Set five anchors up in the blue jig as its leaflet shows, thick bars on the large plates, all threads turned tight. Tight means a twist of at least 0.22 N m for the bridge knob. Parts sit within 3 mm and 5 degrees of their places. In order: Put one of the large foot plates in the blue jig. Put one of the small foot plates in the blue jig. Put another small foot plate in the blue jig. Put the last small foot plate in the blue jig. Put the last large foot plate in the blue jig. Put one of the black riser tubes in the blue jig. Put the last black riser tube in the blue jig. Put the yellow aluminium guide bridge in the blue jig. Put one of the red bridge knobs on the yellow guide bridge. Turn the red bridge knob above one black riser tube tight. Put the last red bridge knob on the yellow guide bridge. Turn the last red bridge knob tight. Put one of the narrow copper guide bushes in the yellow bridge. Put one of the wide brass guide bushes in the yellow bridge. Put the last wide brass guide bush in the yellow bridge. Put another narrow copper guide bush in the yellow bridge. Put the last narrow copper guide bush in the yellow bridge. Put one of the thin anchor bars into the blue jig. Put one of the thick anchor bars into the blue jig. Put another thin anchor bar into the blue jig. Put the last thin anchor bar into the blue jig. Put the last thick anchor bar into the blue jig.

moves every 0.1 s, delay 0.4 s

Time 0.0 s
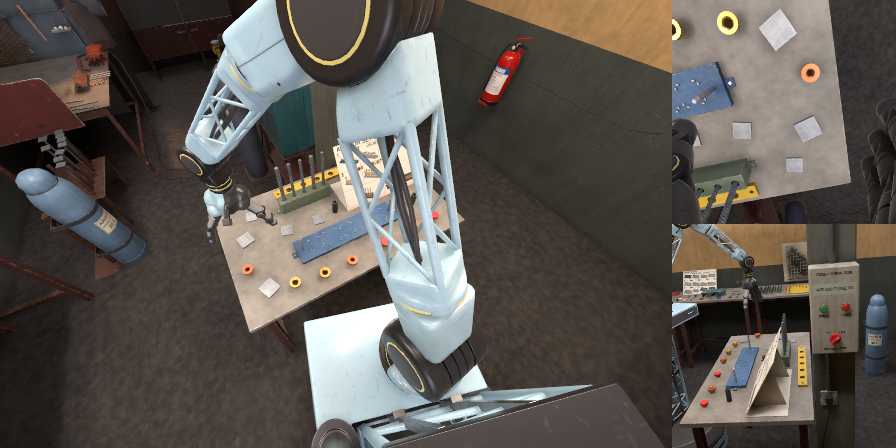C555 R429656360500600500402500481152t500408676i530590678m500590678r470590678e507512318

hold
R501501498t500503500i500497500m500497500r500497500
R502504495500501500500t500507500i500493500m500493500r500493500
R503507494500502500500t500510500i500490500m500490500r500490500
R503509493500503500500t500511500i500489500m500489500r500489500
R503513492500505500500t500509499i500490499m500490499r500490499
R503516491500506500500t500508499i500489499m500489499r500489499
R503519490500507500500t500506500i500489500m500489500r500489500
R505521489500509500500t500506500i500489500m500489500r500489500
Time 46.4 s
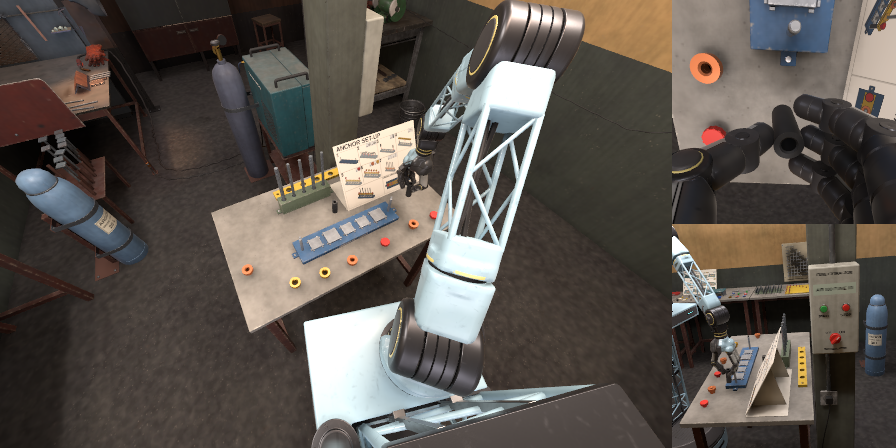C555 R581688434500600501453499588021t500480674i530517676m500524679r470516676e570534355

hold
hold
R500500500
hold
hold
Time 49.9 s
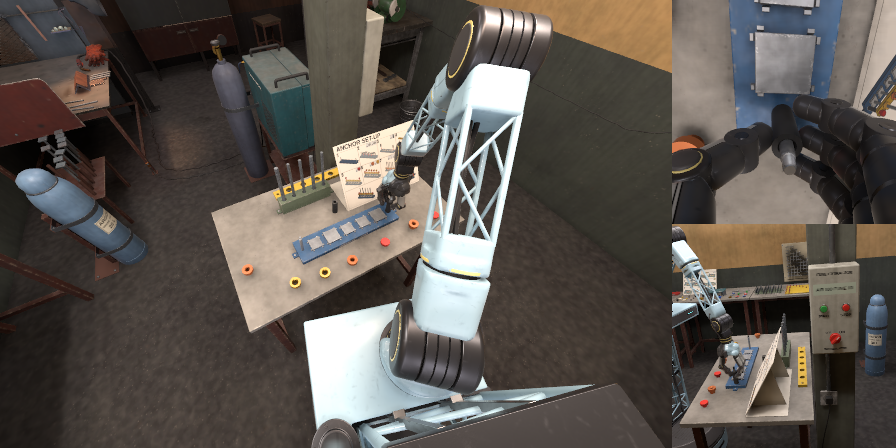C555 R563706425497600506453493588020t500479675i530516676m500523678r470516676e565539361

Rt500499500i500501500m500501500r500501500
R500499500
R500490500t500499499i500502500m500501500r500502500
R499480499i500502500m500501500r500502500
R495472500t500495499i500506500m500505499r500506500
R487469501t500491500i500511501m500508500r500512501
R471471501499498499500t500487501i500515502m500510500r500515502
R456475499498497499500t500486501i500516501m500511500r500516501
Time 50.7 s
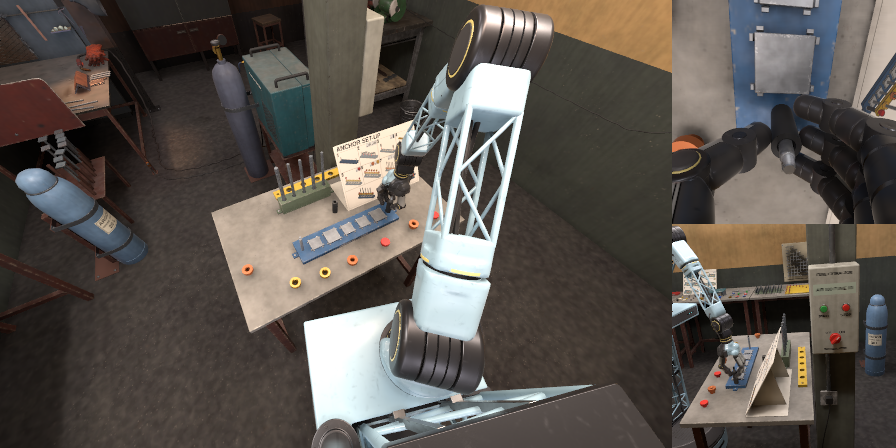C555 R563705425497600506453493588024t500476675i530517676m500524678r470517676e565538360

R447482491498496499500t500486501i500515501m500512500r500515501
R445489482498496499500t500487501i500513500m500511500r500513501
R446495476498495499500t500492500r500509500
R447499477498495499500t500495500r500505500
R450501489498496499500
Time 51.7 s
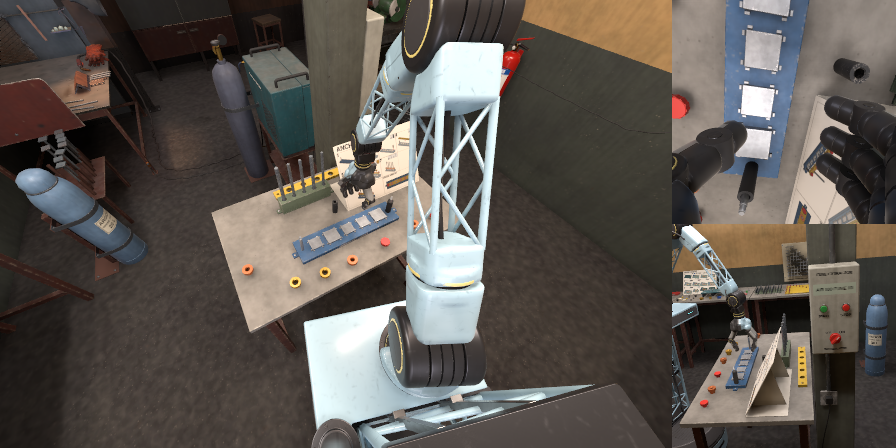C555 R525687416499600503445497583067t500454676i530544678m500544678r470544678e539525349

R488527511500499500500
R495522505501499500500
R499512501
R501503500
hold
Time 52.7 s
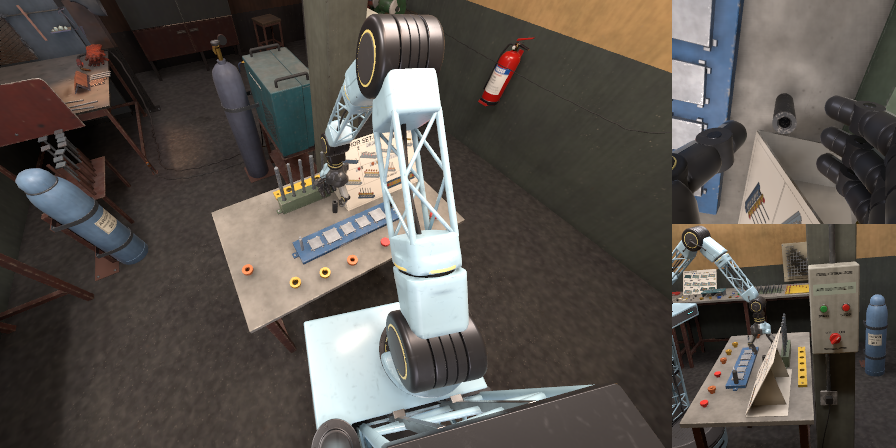C555 R502700430500600500439500579067t500454676i530544678m500544678r470544678e526541363

R500519499t500512500i500488500m500488500r500488500
R499512500t500512500i500488500m500488500r500488500
R499505500t500512500i500488500m500488500r500488500
Rt500512500i500488500m500488500r500488500
Rt500502500i500499500m500499500r500499500
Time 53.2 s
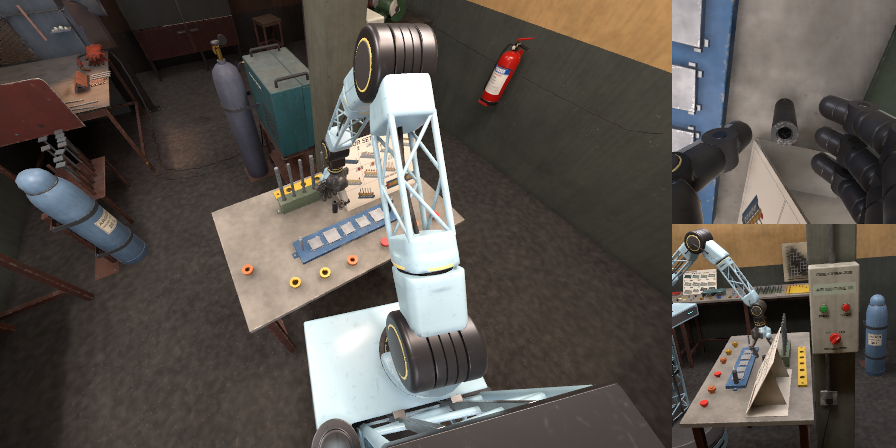C555 R502707429500600500439500579054t500460676i530537678m500537678r470537678e525545366

Rt500504499i500498499m500497499r500498499
Rt500506498i500498499m500496498r500498499
Rt500511496i500494498m500492498r500493498
R501498500
R500487500r500496499
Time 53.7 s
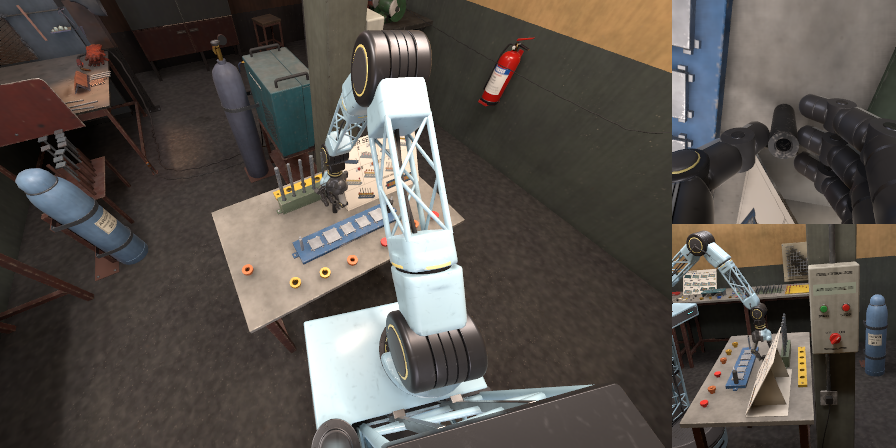C555 R502711429500600500439500579024t500475676i530521678m500522679r470522678e525547368

R499474499t500507498i500498500m500491497
R496466492500501500500m500490497
R491465482
R481468468500503500500i500499500m500489497r500499500
R474472455500505500500
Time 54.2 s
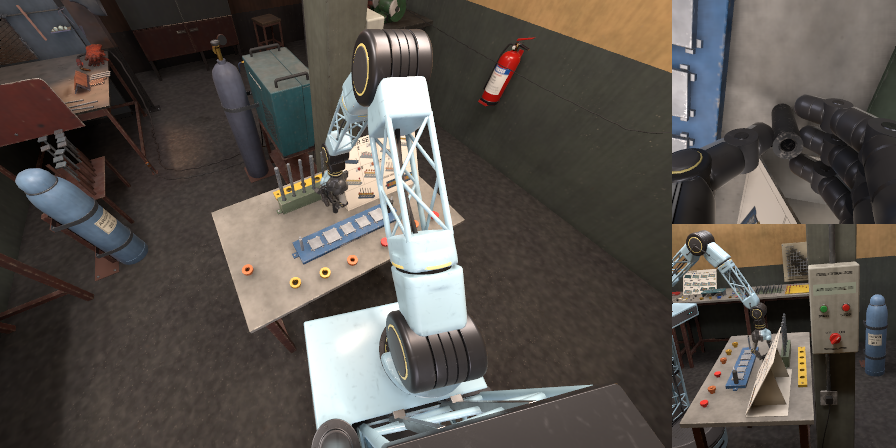C555 R502709429500600500439500579021t500479674i530517676m500524679r470516676e525546366

R470475448499505500500i500499500
R469476447499505500500
R470476447499506499500
R470477446499506499500
R471479449499505500500
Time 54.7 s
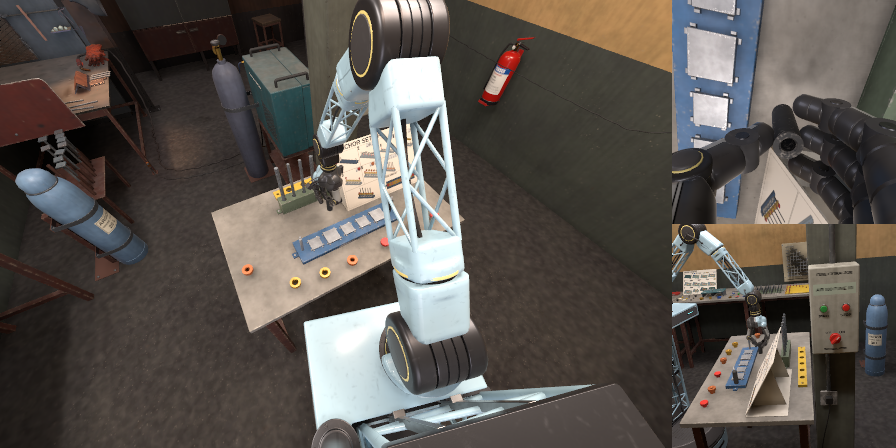C555 R496694419500600501441499581021t500480675i530516676m500523679r470516676e522531352

R474483454499504500500
R480491465499503500500
R486498477
R493500489
R498499497m500488496r500499500
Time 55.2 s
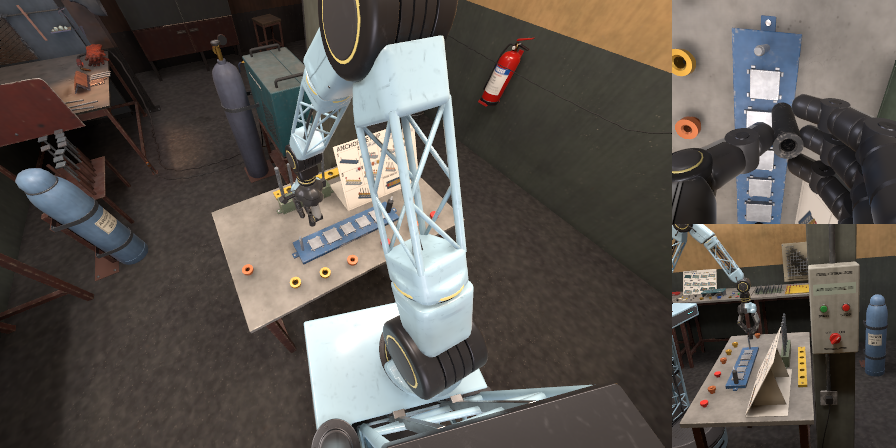C555 R478680388500600501451499587020t500479675i530515676m500523679r470515676e514517331

hold
hold
R498501499501500501500
R496502497502500501500
R495502496503500501500
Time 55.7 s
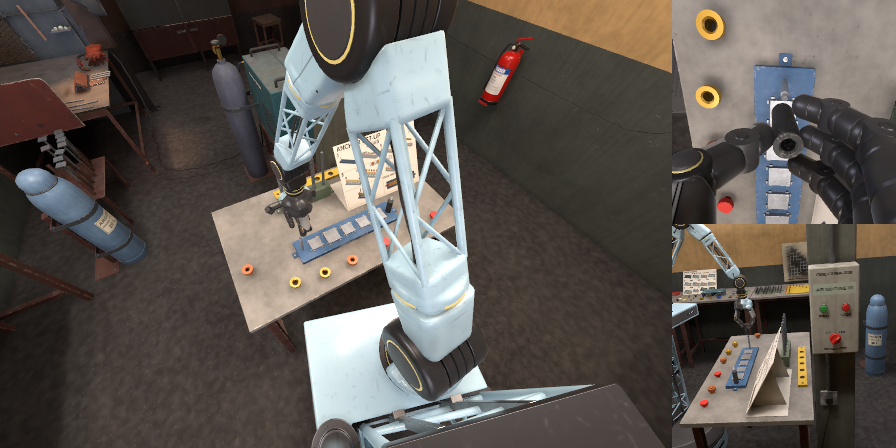C555 R471678377500600500453500588020t500479675i530515676m500523679r470515676e511514324

R494503496503500502500
R495504496503500502500
R497504497
R498504498
R499504499
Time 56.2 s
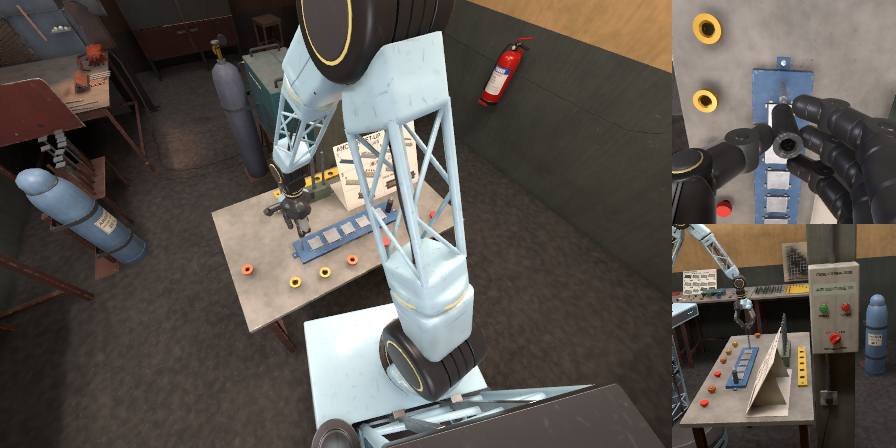C555 R470679376499600503453497588020t500479675i530515676m500523679r470514676e510514323

R500505500
R501506500
R501504500501500500500
hold
hold
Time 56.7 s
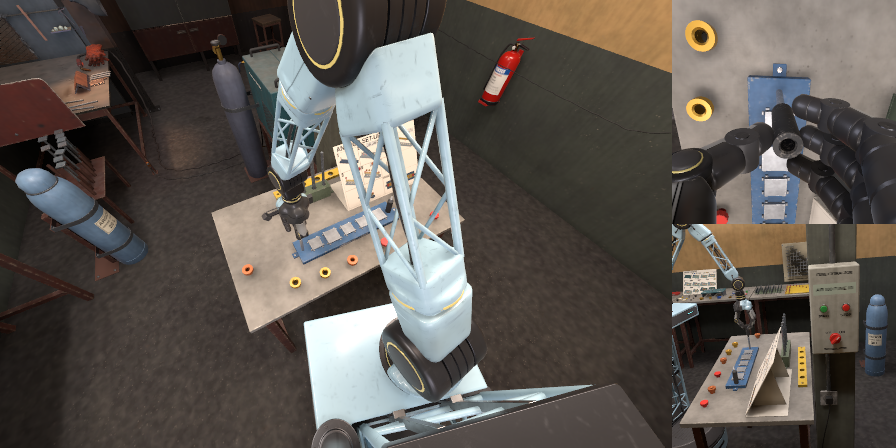C555 R468682375497600505454494588020t500479675i530515676m500523679r470514676e508514323

hold
R500504500
R500510500
R500520500
R500527500
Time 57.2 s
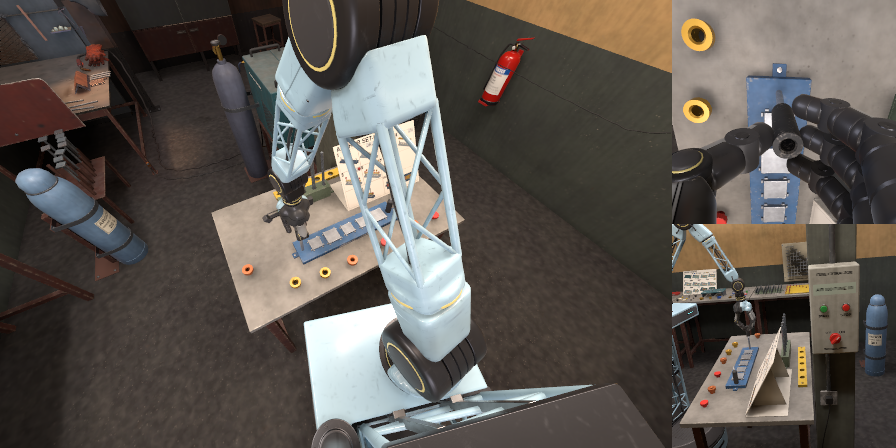C555 R468683375497600506454493588020t500479675i530515676m500523679r470514676e506515324

R500532499
R500532499
R500528500
R500522500
R500515500
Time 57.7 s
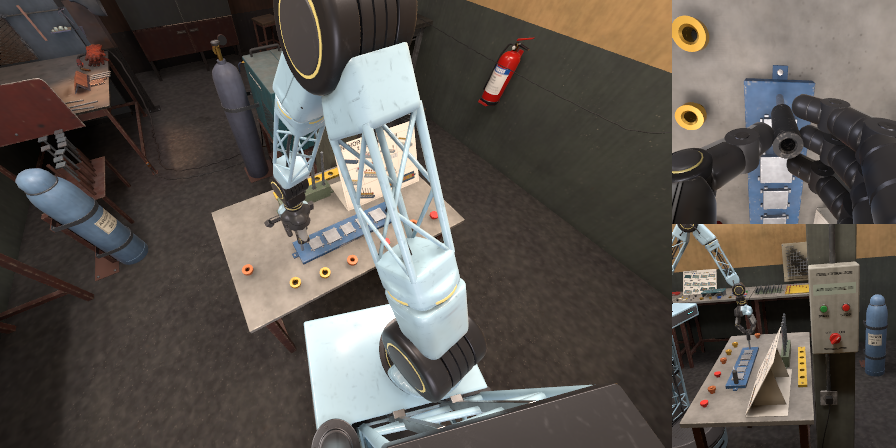C555 R468692375497600506454493588020t500479675i530515676m500523679r470514676e502520329

R500509500
hold
hold
hold
Rt500505499m500491497
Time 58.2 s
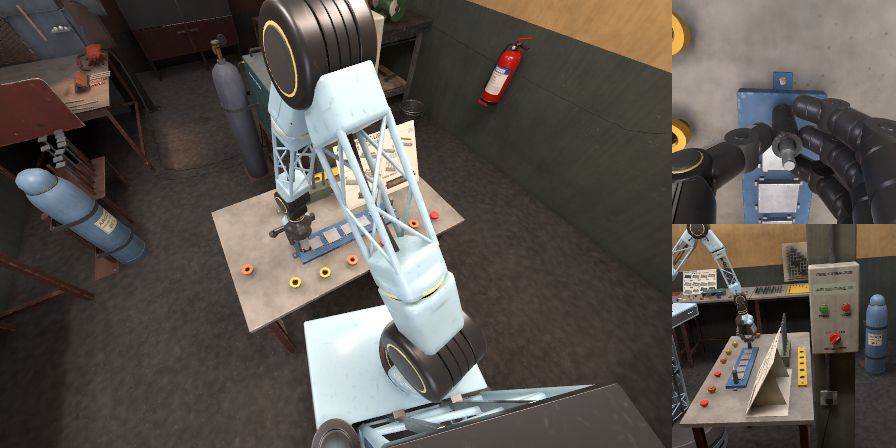C555 R468705375497600506453493588020t500479675i530515676m500523679r470514676e495529338

Rt500502500m500497499
Rt500499500m500501500
R500498500i500501500r500501500
R500489500t500499500i500502500m500501500r500502500
R500478501m500501500
R502467506t500497500i500504500m500503500r500504500
R503462515t500492500i500509501m500506500r500510501
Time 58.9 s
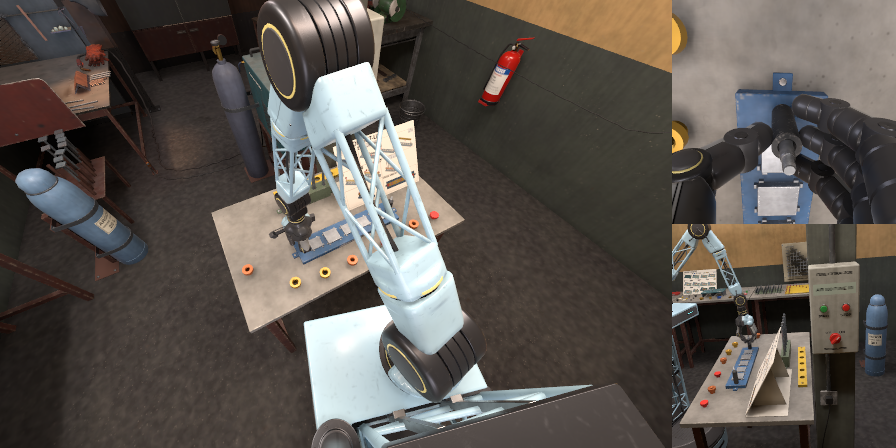C555 R468706375497600506453493588023t500478675i530515676m500524679r470514676e495529338

R504460530499500500500t500489500i500513501m500508499r500514501
R505459543t500487500i500515501m500510499r500516501
R505459549t500487500i500515501m500511499r500515501
R504459550i500511501m500508500r500511501
R503458549499499500500
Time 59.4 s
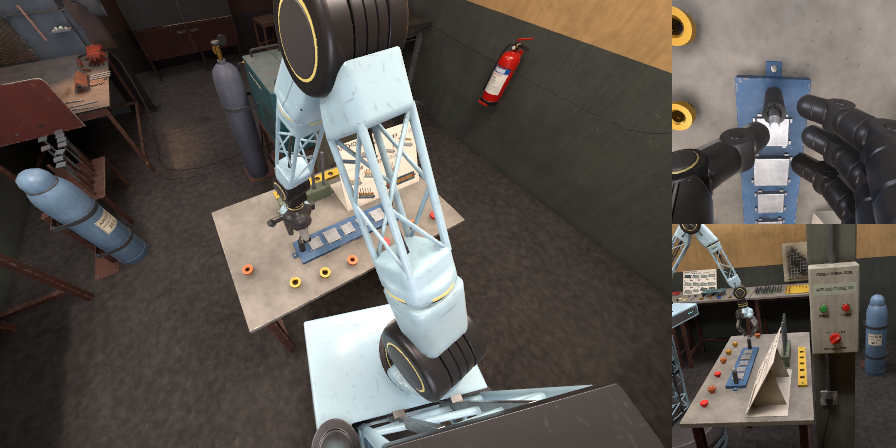C555 R469691379497600506453493588031t500473676i530521677m500528679r470521677e502521332

R503459550
R503463552
R503467554500500499500
R504473558499500499500
R505478561
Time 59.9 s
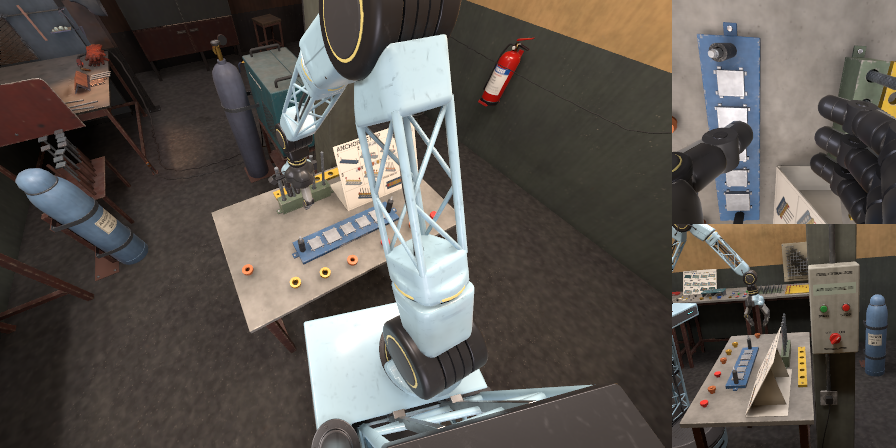C555 R471668405497600505453494588057t500459676i530538678m500539678r470538678e514517332

R506486563
R507492563500500500500
R508500564
R509506564
R509516559500500500500
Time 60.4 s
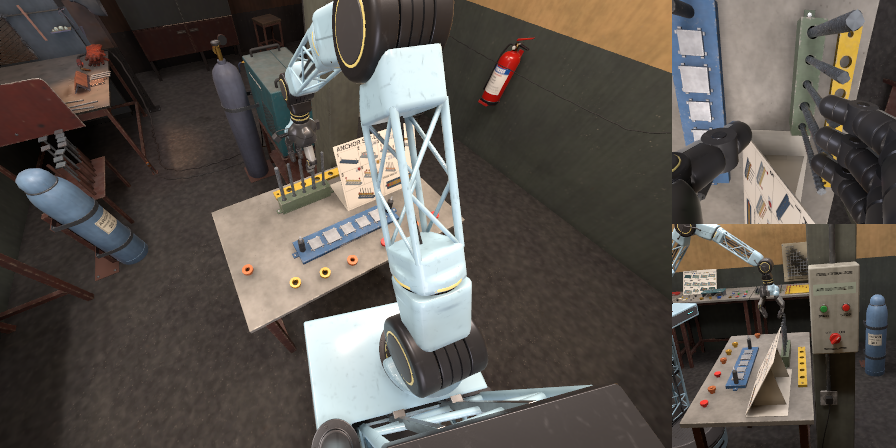C555 R473653432498600503452496588057t500458676i530539678m500539678r470539678e517523342

R509524553
R510537546
R511548538501500500500
R511558526
R510563515
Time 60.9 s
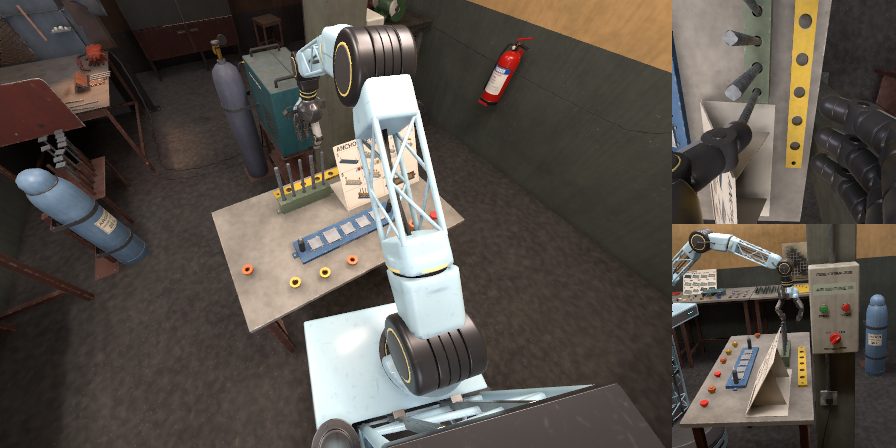C555 R478655469498600501452498588057t500458676i530539678m500539678r470539678e517544364

R509565508501500500500
R508565504
R507563502
R506557501
R504544501
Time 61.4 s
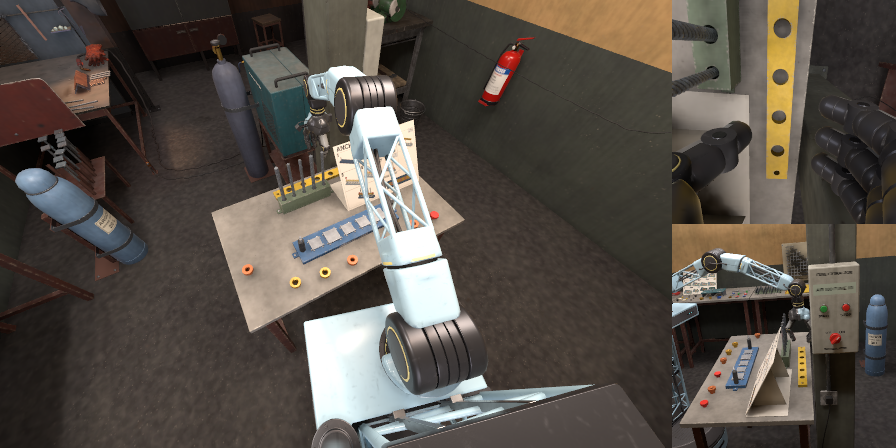C555 R484682484499600501452499588057t500458676i530539678m500539678r470539678e517570379

R502532501
R501517500
hold
hold
hold
